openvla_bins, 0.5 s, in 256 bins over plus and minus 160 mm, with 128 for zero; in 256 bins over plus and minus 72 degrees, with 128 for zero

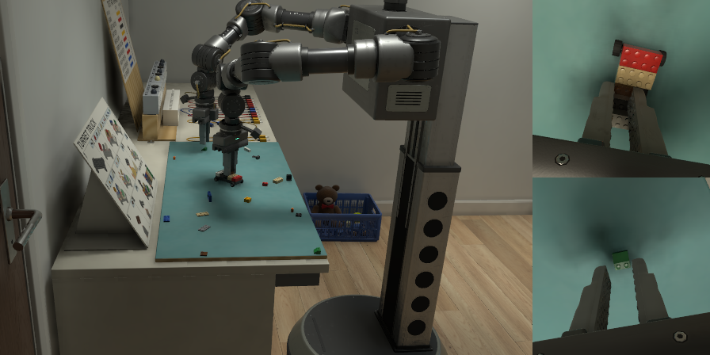R -215 -132 2007, -4 93 36, 28 -34 90, 22. L -110 -21 1748, -4 93 37, -61 27 -75, 15. Base. Camera 668, 4 -93 -36

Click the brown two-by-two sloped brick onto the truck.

128 128 128 128 128 128 51 129 134 131 128 128 128 1 128 128 128
